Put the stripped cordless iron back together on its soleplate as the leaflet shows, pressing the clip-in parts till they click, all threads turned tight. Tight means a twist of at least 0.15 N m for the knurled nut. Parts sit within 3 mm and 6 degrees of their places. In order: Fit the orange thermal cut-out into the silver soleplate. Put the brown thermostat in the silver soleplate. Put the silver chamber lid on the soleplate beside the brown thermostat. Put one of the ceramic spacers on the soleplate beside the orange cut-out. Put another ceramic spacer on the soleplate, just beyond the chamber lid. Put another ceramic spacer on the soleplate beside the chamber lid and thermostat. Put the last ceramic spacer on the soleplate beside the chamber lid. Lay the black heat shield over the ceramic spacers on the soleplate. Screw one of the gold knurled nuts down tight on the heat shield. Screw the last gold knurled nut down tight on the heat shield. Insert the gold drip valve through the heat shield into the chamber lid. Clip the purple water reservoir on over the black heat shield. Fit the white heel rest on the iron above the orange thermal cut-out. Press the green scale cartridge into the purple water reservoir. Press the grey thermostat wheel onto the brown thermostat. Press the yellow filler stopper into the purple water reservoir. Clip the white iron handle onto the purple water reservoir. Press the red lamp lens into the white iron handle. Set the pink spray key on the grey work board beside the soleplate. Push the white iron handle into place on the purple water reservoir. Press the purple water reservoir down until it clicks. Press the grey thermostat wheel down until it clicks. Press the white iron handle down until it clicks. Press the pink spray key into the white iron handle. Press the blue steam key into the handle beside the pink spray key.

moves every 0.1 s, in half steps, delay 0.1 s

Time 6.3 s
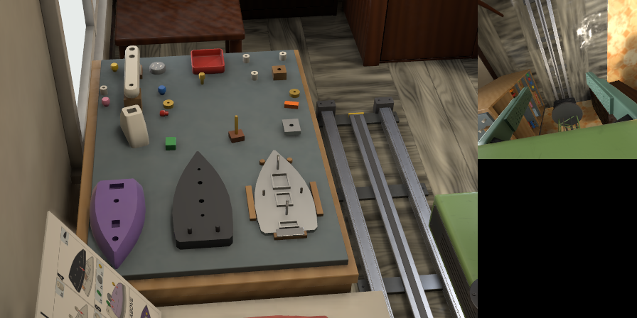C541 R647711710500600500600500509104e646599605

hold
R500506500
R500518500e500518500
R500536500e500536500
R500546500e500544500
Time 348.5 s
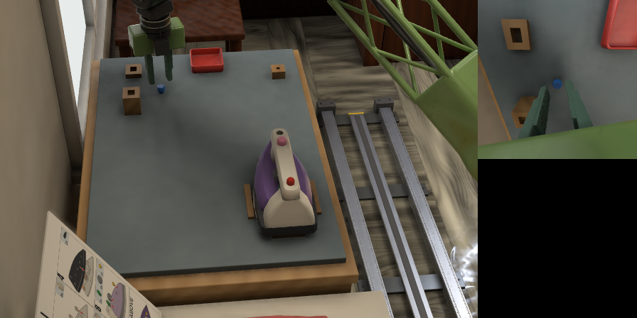C541 R457758610500600500594500534029e530634543

hold
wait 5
R501514497
R500526496
R500530496
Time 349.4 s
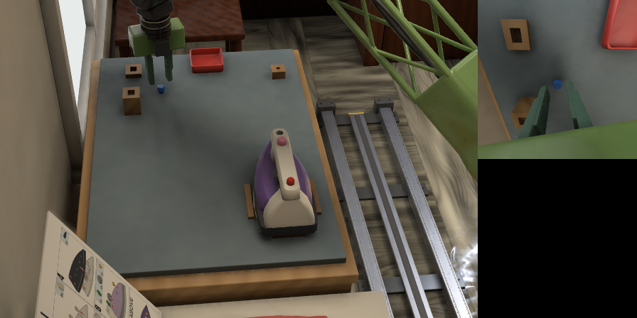C541 R457760610500600500594500534029e529635544

R501524497
R500514500
hold
hold
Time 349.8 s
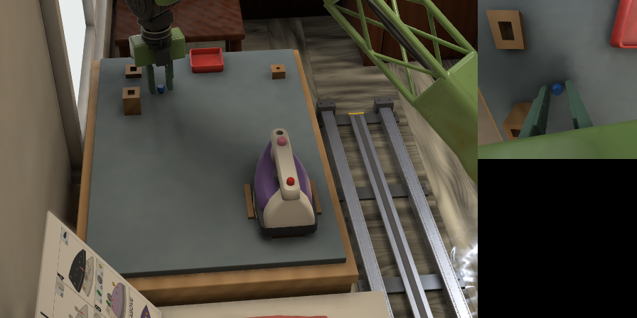C541 R457764609500600500594500534029e528637544

R500500500500500500480
R500500500
hold
hold
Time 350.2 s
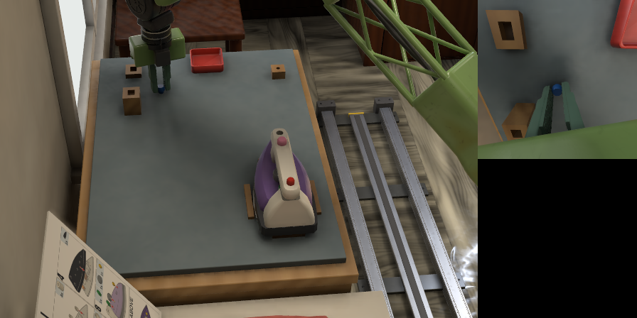C541 R457764609500600500594500534017e528637544

hold
hold
hold
hold
R500474500
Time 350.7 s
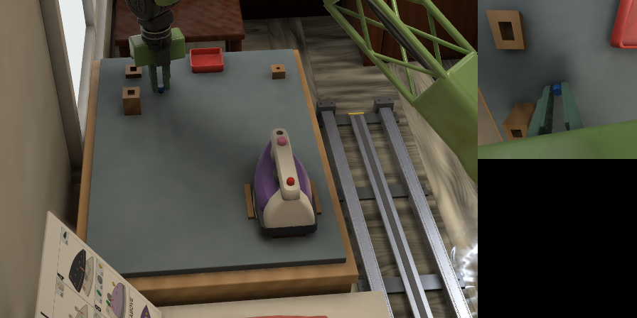C541 R457764609500600500594500534016e528637544

R501446497
R508420492
R513410486
R523406473
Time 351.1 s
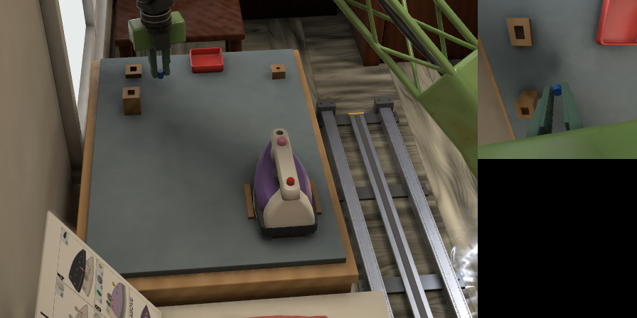C541 R458748608500600500594500534016e533627540

R532414463
R541426452
R547436443
R553448436
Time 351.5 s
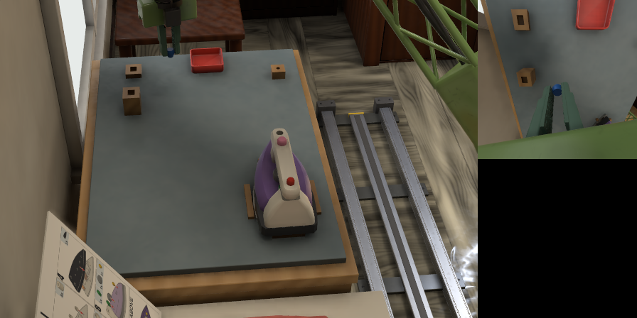C541 R467731597499600500594500534016e542611530

R558460432
R562472426
R563482423
R564490425
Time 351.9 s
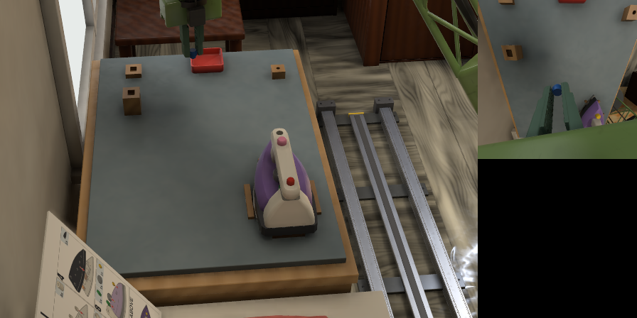C541 R481725581499600500594500534016e553596518

R566494424
R566496424
R566500424
R564504425499500498500
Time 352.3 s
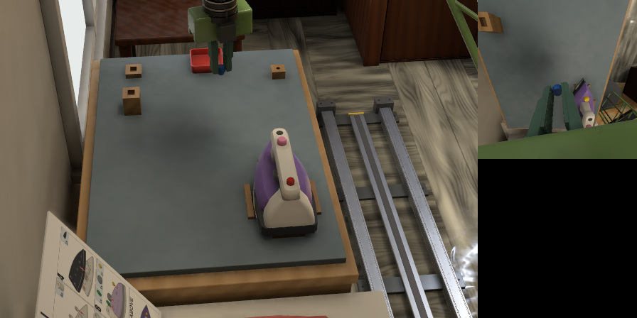C541 R495724564499600500594500534016e563586507

R563504423
R563506423
R564510425
R563516428
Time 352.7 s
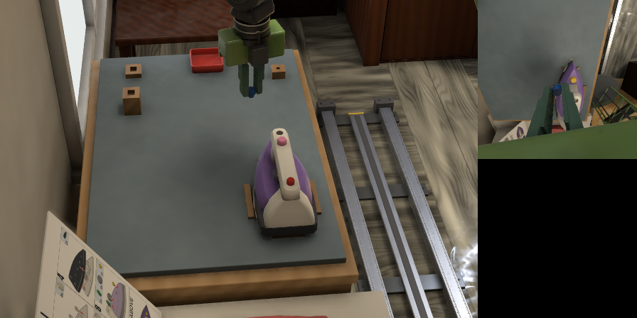C541 R509726547500600501594500534016e571578497

R557522435
R540526455
R522526475
R509522490
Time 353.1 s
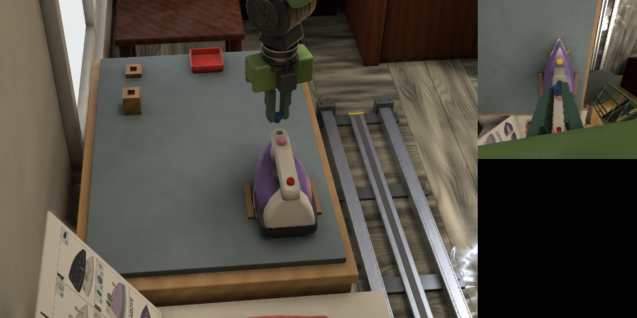C541 R518731536500600500594500534016e574576494

R501514497
hold
hold
hold
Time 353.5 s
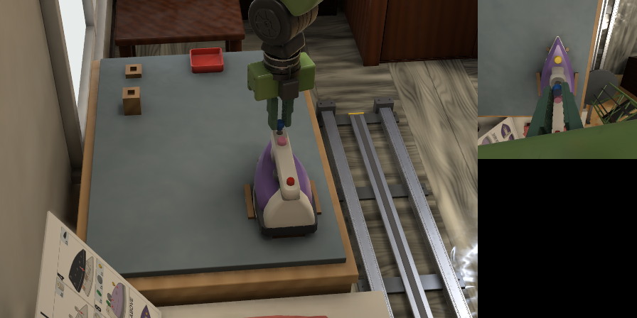C541 R519733536500600500594500534016e573576494

R500500500
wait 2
R502508499
R502516499
R500518500
R500516500
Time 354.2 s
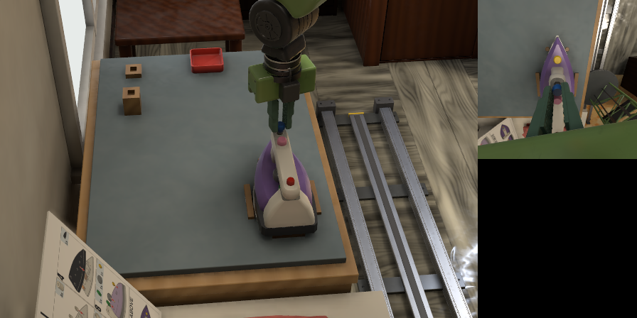C541 R519735536500600500594500534016e571577496

R500510500
hold
hold
R500500500
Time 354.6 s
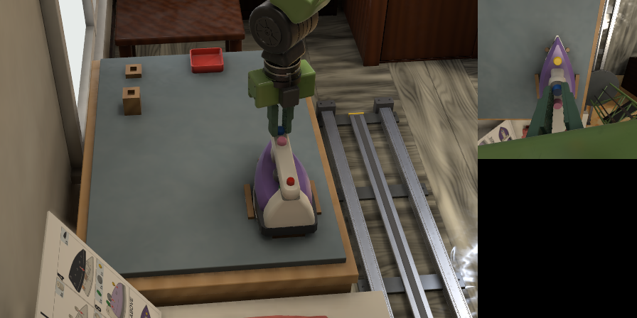C541 R519737536500600500594500534016e570578496

R500502500
R500506500
R500512500
R500518500
R499522498
hold
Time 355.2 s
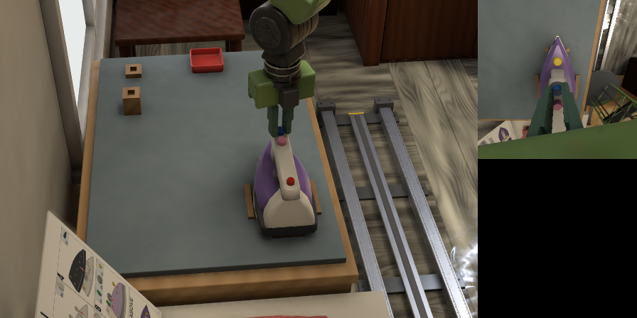C541 R519738536500600500594500534016e570578497

R499520498
R500510500
R499500498
hold
